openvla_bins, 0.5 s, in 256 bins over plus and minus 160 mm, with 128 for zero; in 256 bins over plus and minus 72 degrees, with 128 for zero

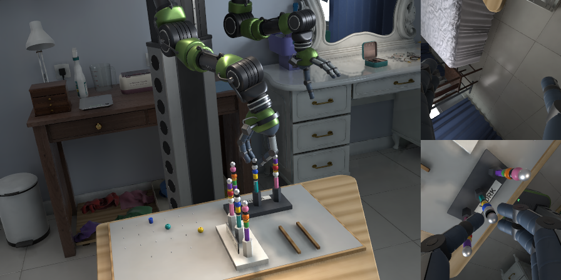R 123 50 1206, -10 87 48, -83 -34 45, 16, tips 0 -17 146, 12 16 147, -12 15 147. L 393 -193 1553, 45 86 -23, -34 40 85, 126, tips 0 75 145, 12 -74 147, -12 -74 147. Base. Camera 670, -9 -93 -37

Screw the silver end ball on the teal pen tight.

127 128 129 125 95 115 38 128 128 128 128 128 128 128 128 128 128 128 128 128 128 128 255 128 128 128 128 128 128 128 128 128 128 128 128
